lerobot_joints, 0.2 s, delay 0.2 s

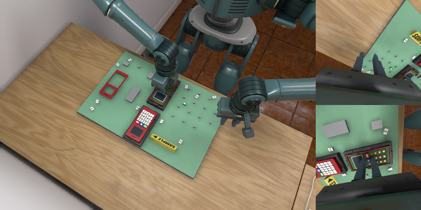R joints 99 23 -115 111 -90 67 -4, 380 -58 57, 0 0 -100, -100 0 0, 16. L joints 95 51 -100 113 -90 83 -98, 419 204 114, 0 0 -100, 34 -94 0, 27. Torso joints 418. Base. Camera 791 139 838, -39 -21 -90, -49 87 1
{"right_j1.pos": 99.1, "right_j2.pos": 23.1, "right_j3.pos": -114.9, "right_j4.pos": 110.9, "right_j5.pos": -89.7, "right_j6.pos": 66.9, "right_j7.pos": -3.8, "right_grip.pos": 15, "left_j1.pos": 94.7, "left_j2.pos": 50.8, "left_j3.pos": -99.8, "left_j4.pos": 113.1, "left_j5.pos": -89.8, "left_j6.pos": 83.3, "left_j7.pos": -98.2, "left_grip.pos": 24, "t1.pos": 418.2, "forward.pos": 0.0, "left.pos": 0.0, "turn_left.pos": 0.0}

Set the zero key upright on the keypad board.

{"right_j1.pos": 100.2, "right_j2.pos": 28.4, "right_j3.pos": -114.7, "right_j4.pos": 107.7, "right_j5.pos": -87.3, "right_j6.pos": 68.3, "right_j7.pos": -9.3, "right_grip.pos": 18, "left_j1.pos": 94.7, "left_j2.pos": 50.8, "left_j3.pos": -99.8, "left_j4.pos": 113.1, "left_j5.pos": -89.7, "left_j6.pos": 83.3, "left_j7.pos": -98.1, "left_grip.pos": 24, "t1.pos": 418.2, "forward.pos": -0.2, "left.pos": 0.0, "turn_left.pos": 0.0}
